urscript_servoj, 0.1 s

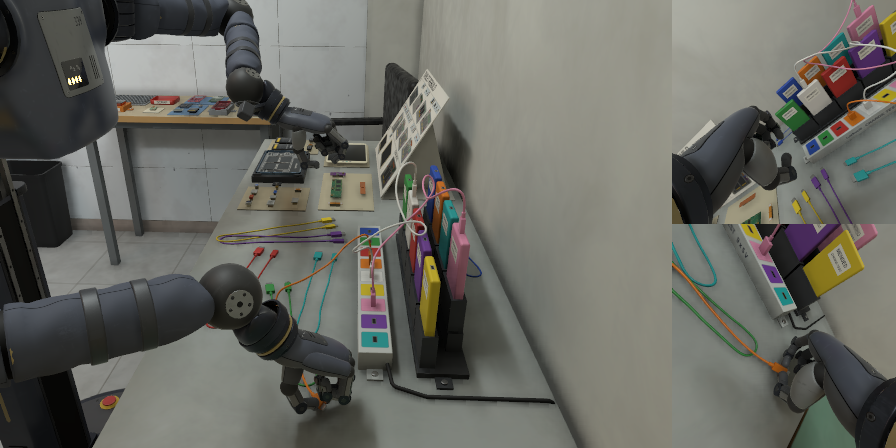R joints 12 47 -34 103 30 -50 8, 504 -279 748, 8 -16 -98, 90 44 0, 0, tips 18 36 107, 21 56 106, 6 44 67, -10 40 59, -21 40 54. L joints 82 60 -113 134 6 -69 96, 485 199 917, 32 1 -95, -94 7 -32, 13, tips 17 -27 107, 17 -67 108, 6 -44 74, -10 -40 66, -22 -39 59. Torso joints 706. Base. Camera 536 -781 1265, -3 90 -44, 100 4 1
servoj([0.2061, 0.8227, -0.5913, 1.7910, 0.5258, -0.8712, 0.1468]) # right
rq_move(255) # right
set_thumb([0.018, 0.036, 0.107]) # right
set_index([0.021, 0.056, 0.106]) # right
set_middle([0.006, 0.044, 0.067]) # right
set_ring([-0.010, 0.040, 0.059]) # right
set_little([-0.021, 0.040, 0.054]) # right
servoj([1.4324, 1.0462, -1.9719, 2.3325, 0.1078, -1.1978, 1.6686]) # left
rq_move(220) # left
set_thumb([0.017, -0.027, 0.107]) # left
set_index([0.017, -0.067, 0.108]) # left
set_middle([0.006, -0.044, 0.074]) # left
set_ring([-0.010, -0.040, 0.066]) # left
set_little([-0.022, -0.039, 0.059]) # left
set_torso([0.706])
set_base([0.000, 0.000, 0.0000])

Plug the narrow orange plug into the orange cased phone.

servoj([0.2257, 0.8574, -0.5738, 1.8456, 0.5836, -0.9203, 0.1533]) # right
set_thumb([0.019, 0.043, 0.102]) # right
set_index([0.020, 0.052, 0.104]) # right
set_middle([0.006, 0.044, 0.064]) # right
set_ring([-0.010, 0.040, 0.058]) # right
set_little([-0.021, 0.041, 0.052]) # right
servoj([1.4593, 0.9536, -2.0018, 2.3315, 0.0782, -1.2149, 1.6386]) # left
set_index([0.017, -0.066, 0.108]) # left
set_middle([0.006, -0.043, 0.074]) # left
set_base([0.000, 0.000, -0.0003])
